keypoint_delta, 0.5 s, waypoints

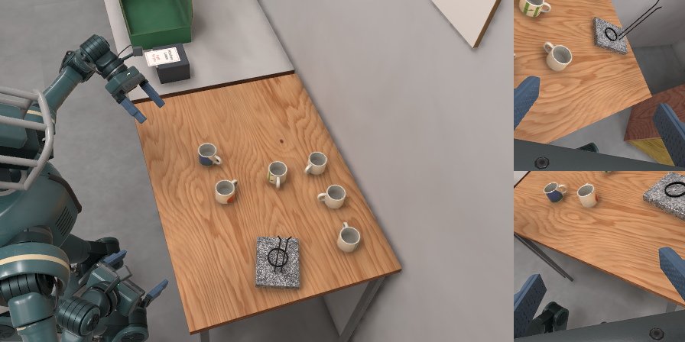R -201 1083 522, 41 55 73, 84 10 -54, 110. L -228 1019 959, 68 56 -47, -27 -41 -87, 110. Base. Camera 1317, 4 80 60, 100 -6 0

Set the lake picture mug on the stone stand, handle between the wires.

R499500500 L499500500 B623448522
